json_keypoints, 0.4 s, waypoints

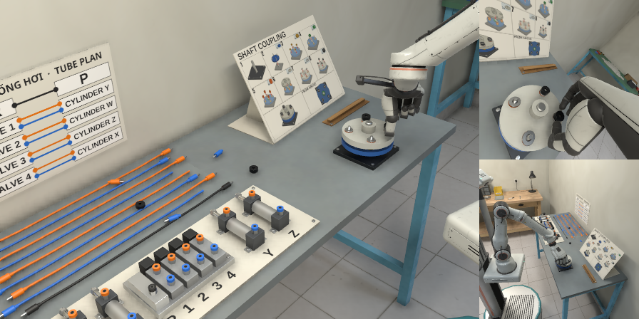R 535 32 79, 0 1 -100, 70 -71 -1, 18, tips 24 39 155, 24 95 156, 9 62 105, -14 58 93, -30 56 84. Base. Camera -411 1036 880, 73 -39 -56, -50 -87 -4
{"arm": {"points": [534.3, 31.0, 198.5, 521.0, 45.8, 78.6, 548.1, 18.5, 78.4], "thumb": [24.0, 38.7, 154.5], "index": [24.0, 95.1, 156.0], "middle": [8.7, 61.8, 105.4], "ring": [-14.2, 57.9, 92.8], "little": [-30.3, 55.5, 84.1]}, "base": [0.0, 0.0, 0.000]}

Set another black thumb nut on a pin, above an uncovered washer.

{"arm": {"points": [539.8, 46.6, 245.2, 525.0, 61.3, 125.3, 555.1, 34.0, 125.1], "thumb": [23.9, 36.9, 154.5], "index": [24.0, 96.0, 156.0], "middle": [8.6, 61.9, 105.8], "ring": [-14.2, 57.0, 93.2], "little": [-30.0, 55.2, 83.4]}, "base": [0.1, 0.1, 0.000]}
